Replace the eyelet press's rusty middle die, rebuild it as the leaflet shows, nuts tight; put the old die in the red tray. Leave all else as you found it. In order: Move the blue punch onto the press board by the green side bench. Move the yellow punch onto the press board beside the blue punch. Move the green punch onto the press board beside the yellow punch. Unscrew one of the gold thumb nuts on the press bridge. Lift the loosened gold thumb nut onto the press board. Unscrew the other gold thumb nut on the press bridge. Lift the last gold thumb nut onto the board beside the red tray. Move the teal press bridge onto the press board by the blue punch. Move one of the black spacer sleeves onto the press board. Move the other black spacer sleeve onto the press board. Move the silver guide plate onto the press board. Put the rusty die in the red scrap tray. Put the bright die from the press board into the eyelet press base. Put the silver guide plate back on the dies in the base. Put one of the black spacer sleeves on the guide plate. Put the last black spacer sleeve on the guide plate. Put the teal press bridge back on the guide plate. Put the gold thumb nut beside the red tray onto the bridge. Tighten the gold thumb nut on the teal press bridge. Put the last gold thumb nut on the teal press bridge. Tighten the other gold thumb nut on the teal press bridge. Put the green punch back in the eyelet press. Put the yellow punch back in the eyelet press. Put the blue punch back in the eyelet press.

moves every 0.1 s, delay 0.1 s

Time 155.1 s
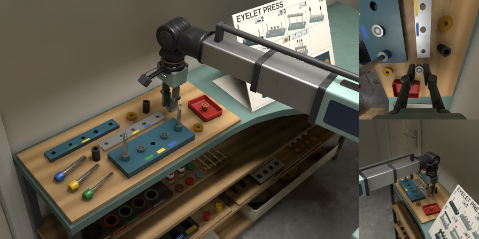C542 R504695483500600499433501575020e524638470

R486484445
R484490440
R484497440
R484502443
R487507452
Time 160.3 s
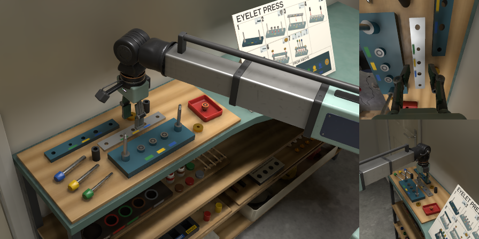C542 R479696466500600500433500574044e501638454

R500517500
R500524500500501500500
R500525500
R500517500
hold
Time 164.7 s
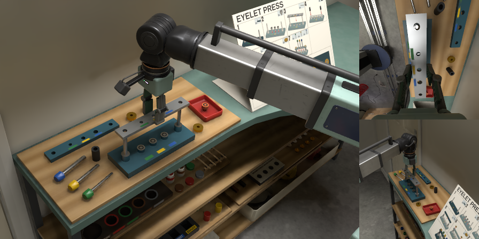C542 R493677449500600500434500575034e516621438

R500521500
R500526500
R500533500
R500535500
R500530500
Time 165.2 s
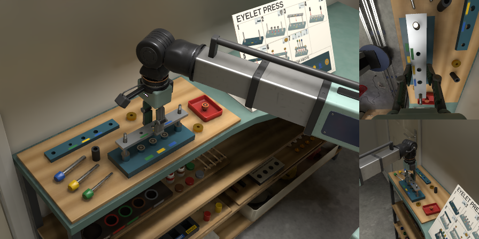C542 R493687449500600500434500575034e516629438

R500521500
R501512499
hold
hold
R500500500
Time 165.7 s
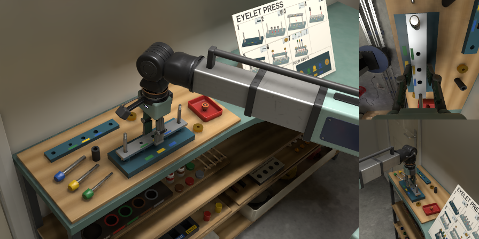C542 R493694449500600500434500575034e516637438

hold
hold
R500501500500500500510
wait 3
R500496500
R500489500
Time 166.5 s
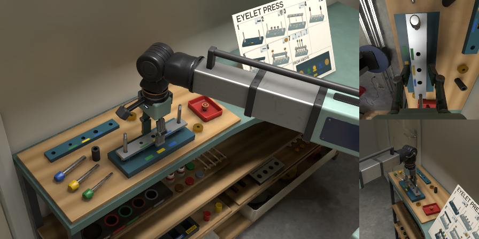C542 R493694449500600500434500575044e516637438

R498482507
R496477520
R493479536
R490485550
R489492559
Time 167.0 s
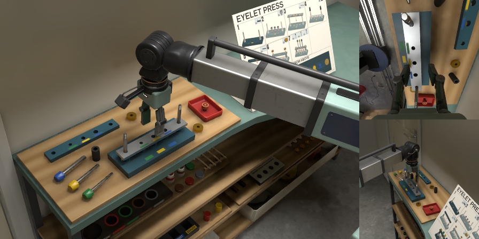C542 R492688454500600500434500575044e515631443

R488499563500500499500
R488505562
R489510559
R491513550
R493515536
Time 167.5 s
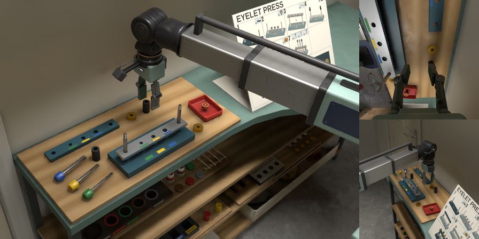C542 R489687479500600500434501575044e509631465

R496513522
hold
hold
hold
hold
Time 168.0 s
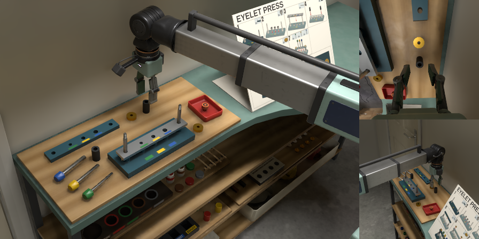C542 R487692489500600500434500575044e507635474

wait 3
R499508500500500500488
R499516500
R499523500
R499524500
R500517500
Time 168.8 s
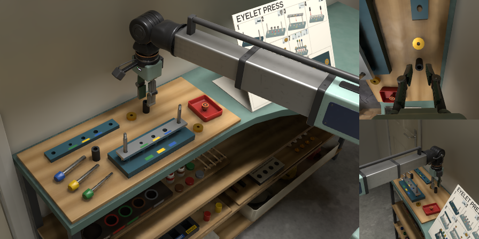C542 R487696489501600500434500575032e507638474

R500510500
hold
hold
hold
R500500500499500501481
hold
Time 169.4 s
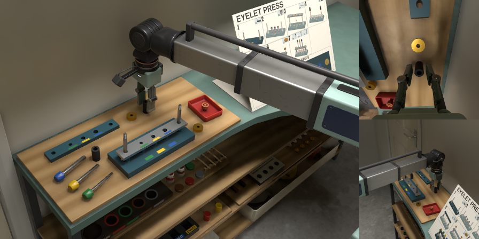C542 R487700489500600500434500575032e507642474

hold
R500500500500500500500
hold
hold
R500498500
R500492500500500500490
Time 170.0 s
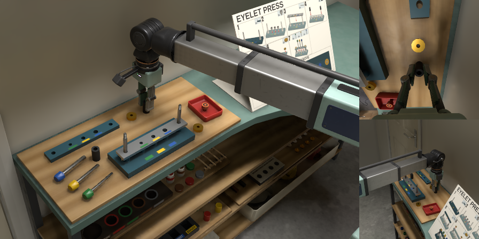C542 R487700489500600499434500575020e507642474

R500483499
R499469494
R498457486
R496451474
R495451463
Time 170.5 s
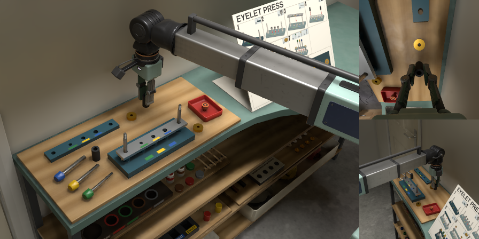C542 R486692487500600500434500575020e507635473

R493456453
R491462446
R491467441
R490472439
R490477437
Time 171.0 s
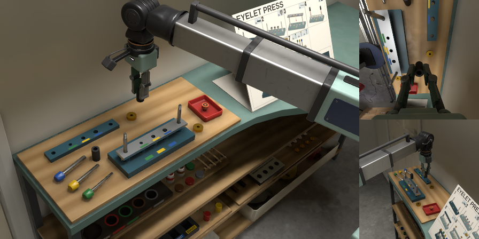C542 R483674469500600500434500575020e505619456

R490483436
R490489436
R491496440
R492503453
R495508468
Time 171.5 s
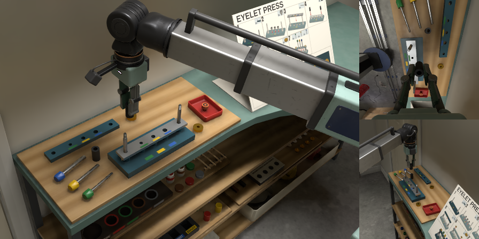C542 R478667443500600500434500575020e501614434

R497508483
hold
hold
hold
hold
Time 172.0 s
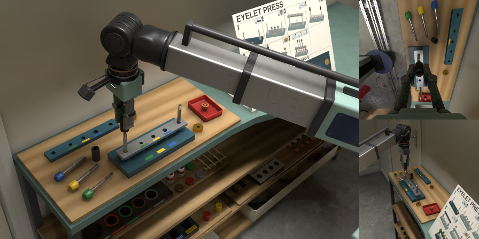C542 R476669435500600499434500575020e500615427

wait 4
R501503500
R501505499
R501508499
R501509499
R500512500
R500515500
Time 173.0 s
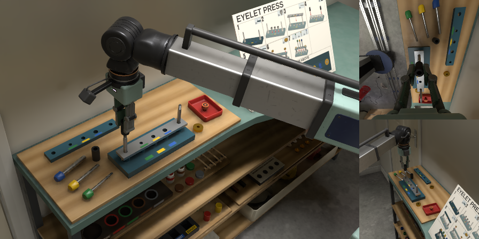C542 R477672434500600499434500575020e500617427

R500519500
R500522500
R500528500
R500532500
R500529500
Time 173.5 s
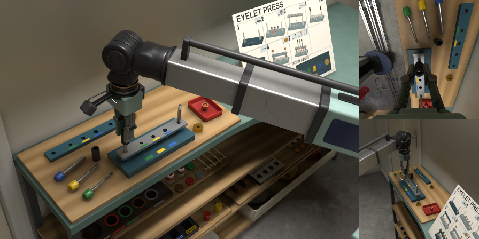C542 R477681434500600499434500575020e500624427

R500522500
R500512500
hold
hold
hold
